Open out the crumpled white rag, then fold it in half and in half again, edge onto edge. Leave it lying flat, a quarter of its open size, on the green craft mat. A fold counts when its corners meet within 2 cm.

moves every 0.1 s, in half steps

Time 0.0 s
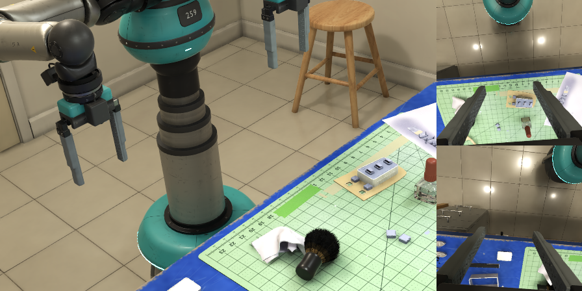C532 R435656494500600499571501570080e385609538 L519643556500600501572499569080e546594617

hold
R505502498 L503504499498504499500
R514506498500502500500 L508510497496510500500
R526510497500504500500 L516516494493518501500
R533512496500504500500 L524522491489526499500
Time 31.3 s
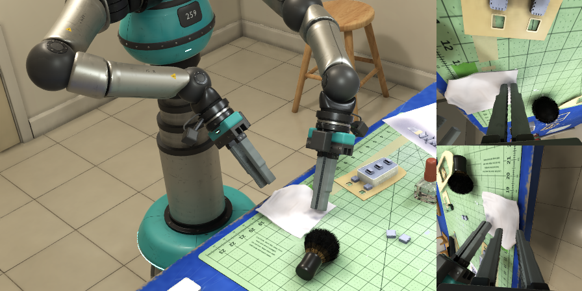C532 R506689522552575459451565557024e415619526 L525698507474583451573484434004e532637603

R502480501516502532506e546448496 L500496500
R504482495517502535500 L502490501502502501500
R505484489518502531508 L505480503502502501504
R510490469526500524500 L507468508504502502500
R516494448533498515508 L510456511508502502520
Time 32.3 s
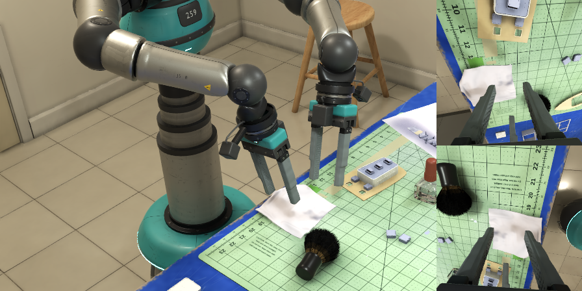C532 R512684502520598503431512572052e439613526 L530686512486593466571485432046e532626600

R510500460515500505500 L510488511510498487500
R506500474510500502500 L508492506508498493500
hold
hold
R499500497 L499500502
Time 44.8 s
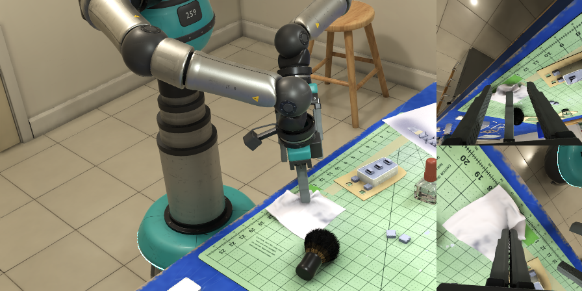C532 R523696516509599513501487599002e456620531 L521689536499583444600500499059e555631628

R500484496527500480500
R500488496527500480500
R498490495527500480500
R500490496527500480500
R500490496524502483500
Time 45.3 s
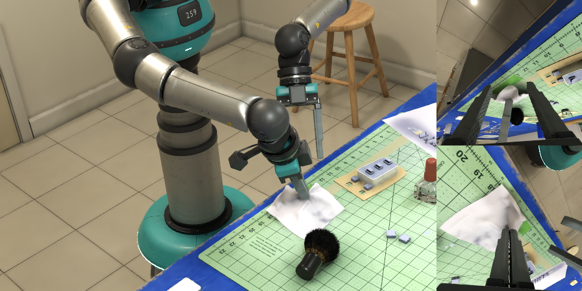C532 R523692515527589537496462593001e452626530 L521689536499583444600500499059e555631628

R501492498520500485500
R500496500513500491500
R500498500
hold
hold
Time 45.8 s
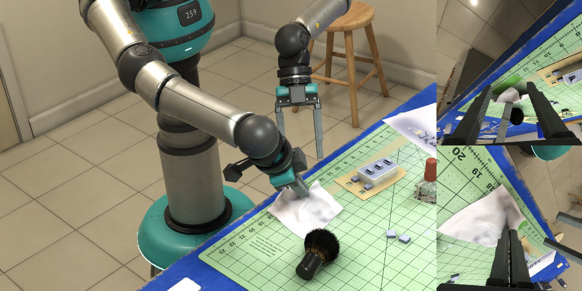C532 R523691514533582546493454588001e453629531 L521689536499583444600500499059e555631628

hold
hold
R500508487492502503500
R499516475486502507500
R501522474481500511500
R501526479477500516500
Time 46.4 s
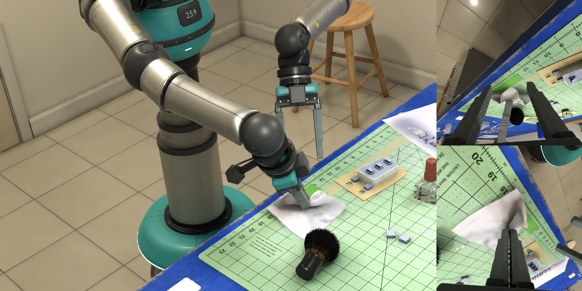C532 R523694510528589536496464593001e455628532 L521689536499583444600500499059e555631628

R501520494476500517500
R499514506478500518500
R499508515479500517500e497474492
R500506522481498517500
R500504524481500517500
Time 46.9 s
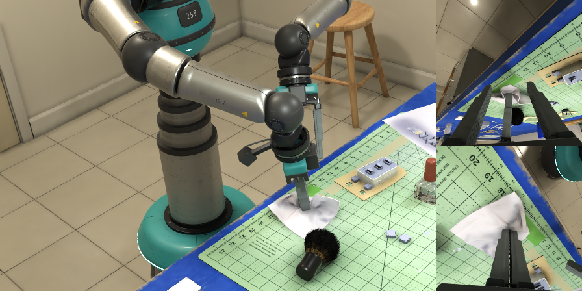C532 R523697512514597519500481598001e456623531 L521689536499583444600500499059e555632628

R501504525478500518500
R500504522476500517500
R501502521480500515500
R501502512487500509500
R500500504
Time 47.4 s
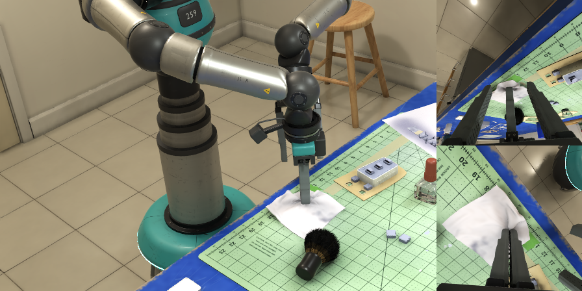C532 R523698517500600500502500600001e459619533 L521689536499583444600500499059e555632628

hold
hold
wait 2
R500502500
R500502500500500500510
R500502504500500500507
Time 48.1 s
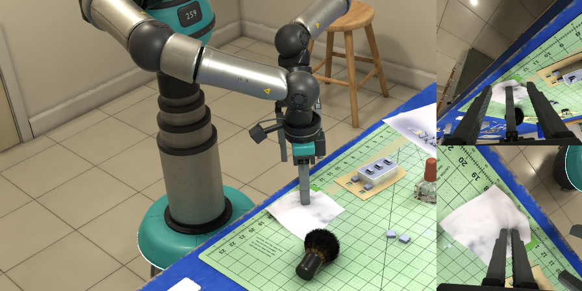C532 R523698517500600500502500600007e459619533 L521689536499583444600500499059e555632628

R498502508500500500508
R497500507
R498500508500500500510
R498500508
R498500508
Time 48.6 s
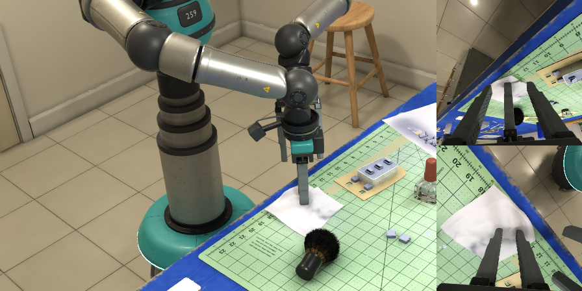C532 R522698520500600500502500600023e458618532 L521689536499583444600500499059e555632628

hold
hold
R500502500
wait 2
R500480500 L506496496503508499500
R501462498500498500503 L512492493507516499500
R500460487501490498500 L518490491512522497500
